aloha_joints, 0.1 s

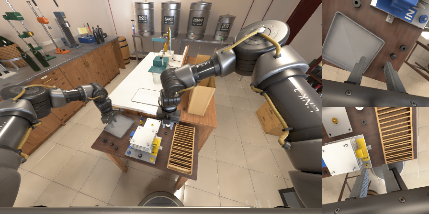R joints 110 2 -119 105 -58 12 26, 464 -36 1122, 0 0 -100, -26 -97 0, 30. L joints 85 34 -111 76 -66 2 36, 577 335 985, 0 0 -100, -99 12 0, 39. Torso joints 919. Base. Head 0 46. Camera 131 1 1616, 70 0 -72, 0 -100 0
[1.485, 0.600, -1.937, 1.321, -1.154, 0.031, 0.621, 0.35, 1.914, 0.031, -2.069, 1.826, -1.019, 0.218, 0.461, 0.27, 0.919, 0.000, 0.000, 0.000, 0.001, 0.800]

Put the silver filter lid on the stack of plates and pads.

[1.485, 0.598, -1.936, 1.319, -1.154, 0.032, 0.623, 0.35, 1.914, 0.033, -2.070, 1.827, -1.018, 0.218, 0.460, 0.27, 0.919, 0.000, 0.000, -0.002, 0.000, 0.800]
